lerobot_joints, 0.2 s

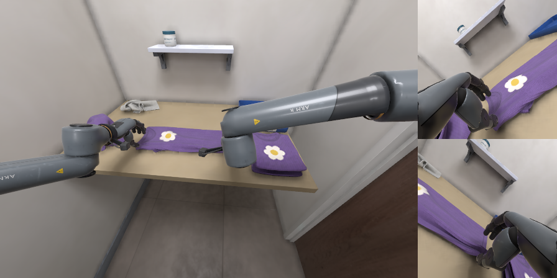R joints 112 61 -100 124 -135 73 -75, 545 -68 62, 39 -3 -92, 91 -8 40, 42, tips 17 17 123, 26 76 125, 6 76 124, -15 76 121. L joints 80 105 -100 131 14 -30 92, 581 285 62, 39 -4 -92, -91 10 -40, 42, tips 17 -17 123, 26 -76 125, 6 -76 125, -15 -76 121. Torso joints 464. Base. Head 0 40. Camera 135 0 429, 77 0 -64, 0 -100 0
{"right_j1.pos": 111.7, "right_j2.pos": 61.5, "right_j3.pos": -100.2, "right_j4.pos": 124.2, "right_j5.pos": -134.5, "right_j6.pos": 73.2, "right_j7.pos": -74.7, "right_grip.pos": 44, "right_thumb_x.pos": 17.0, "right_thumb_y.pos": 17.3, "right_thumb_z.pos": 123.4, "right_index_x.pos": 26.2, "right_index_y.pos": 75.9, "right_index_z.pos": 124.7, "right_middle_x.pos": 5.6, "right_middle_y.pos": 76.4, "right_middle_z.pos": 124.4, "right_ring_x.pos": -15.2, "right_ring_y.pos": 76.3, "right_ring_z.pos": 121.0, "left_j1.pos": 80.0, "left_j2.pos": 105.4, "left_j3.pos": -99.9, "left_j4.pos": 131.0, "left_j5.pos": 14.3, "left_j6.pos": -29.9, "left_j7.pos": 91.8, "left_grip.pos": 44, "left_thumb_x.pos": 16.9, "left_thumb_y.pos": -17.3, "left_thumb_z.pos": 123.3, "left_index_x.pos": 26.2, "left_index_y.pos": -76.0, "left_index_z.pos": 124.5, "left_middle_x.pos": 5.6, "left_middle_y.pos": -76.0, "left_middle_z.pos": 124.6, "left_ring_x.pos": -15.2, "left_ring_y.pos": -75.8, "left_ring_z.pos": 121.1, "t1.pos": 464.0, "forward.pos": 0.0, "left.pos": 0.0, "turn_left.pos": 0.0, "pan.pos": 0.0, "tilt.pos": 40.0}

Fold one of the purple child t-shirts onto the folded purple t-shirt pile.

{"right_j1.pos": 113.8, "right_j2.pos": 64.1, "right_j3.pos": -98.3, "right_j4.pos": 122.3, "right_j5.pos": -125.0, "right_j6.pos": 70.9, "right_j7.pos": -81.5, "right_grip.pos": 44, "right_thumb_x.pos": 17.0, "right_thumb_y.pos": 17.2, "right_thumb_z.pos": 123.5, "right_index_x.pos": 25.9, "right_index_y.pos": 75.9, "right_index_z.pos": 124.8, "right_middle_x.pos": 5.6, "right_middle_y.pos": 77.0, "right_middle_z.pos": 124.1, "right_ring_x.pos": -14.9, "right_ring_y.pos": 75.6, "right_ring_z.pos": 121.1, "left_j1.pos": 85.9, "left_j2.pos": 106.6, "left_j3.pos": -98.7, "left_j4.pos": 133.5, "left_j5.pos": 35.6, "left_j6.pos": -33.9, "left_j7.pos": 75.6, "left_grip.pos": 44, "left_thumb_x.pos": 16.8, "left_thumb_y.pos": -17.4, "left_thumb_z.pos": 123.3, "left_index_x.pos": 26.2, "left_index_y.pos": -76.6, "left_index_z.pos": 124.8, "left_middle_x.pos": 5.6, "left_middle_y.pos": -76.1, "left_middle_z.pos": 124.6, "left_ring_x.pos": -15.7, "left_ring_y.pos": -75.7, "left_ring_z.pos": 121.1, "t1.pos": 463.9, "forward.pos": 0.0, "left.pos": 0.0, "turn_left.pos": 0.0, "pan.pos": 0.0, "tilt.pos": 39.9}
